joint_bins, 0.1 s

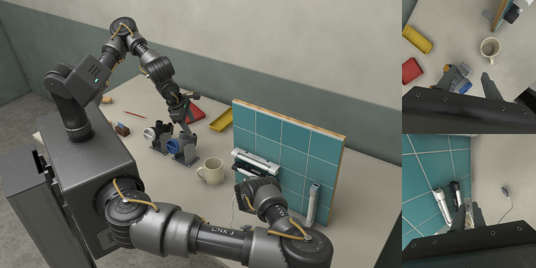R joints 89 53 -103 133 -39 -32 26, 495 -177 195, 51 47 -72, -59 -41 -69, 17. L joints 118 36 -113 134 -71 -7 -41, 473 233 253, 33 -2 -94, -68 -70 -22, 59. Torso joints 772. Base. Camera -7 -815 1081, 36 71 -61, 86 -51 -9

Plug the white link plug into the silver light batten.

124 134 131 126 138 130 136 0 128 128 128 128 128 128 128 136 128 128 128 128
